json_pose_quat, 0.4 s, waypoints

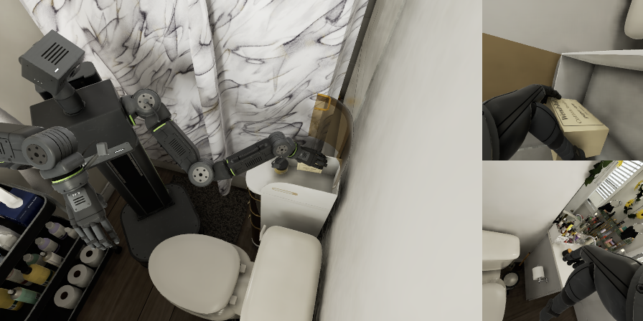R 522 24 1297, 0 0 -100, 100 0 0, 81, tips 13 -10 103, 18 89 104, 3 90 105, -11 90 102, -24 88 86. L 426 695 925, -25 47 -85, -84 -54 -5, 81, tips 12 12 101, 18 -91 101, 3 -100 99, -11 -98 97, -24 -91 83. Camera 895 201 1894, -52 22 -83, 46 89 -5
{"right": {"position": [0.522, 0.024, 1.297], "rotation": [0.000, -0.707, -0.707, 0.001], "gripper": 0.081, "thumb": [0.013, -0.010, 0.103], "index": [0.018, 0.089, 0.104], "middle": [0.003, 0.090, 0.105], "ring": [-0.011, 0.090, 0.102], "little": [-0.024, 0.088, 0.086]}, "left": {"position": [0.426, 0.695, 0.925], "rotation": [0.154, -0.847, 0.455, 0.228], "gripper": 0.081, "thumb": [0.012, 0.012, 0.101], "index": [0.018, -0.091, 0.101], "middle": [0.003, -0.100, 0.099], "ring": [-0.011, -0.098, 0.097], "little": [-0.024, -0.091, 0.083]}}

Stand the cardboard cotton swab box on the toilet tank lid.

{"right": {"position": [0.522, 0.023, 1.297], "rotation": [0.000, -0.707, -0.707, 0.000]}, "left": {"position": [0.451, 0.642, 0.999], "rotation": [0.157, -0.828, 0.500, 0.199], "gripper": 0.080, "thumb": [0.010, 0.003, 0.103], "index": [0.017, -0.090, 0.101], "middle": [0.004, -0.091, 0.101], "ring": [-0.010, -0.089, 0.101], "little": [-0.024, -0.092, 0.083]}}
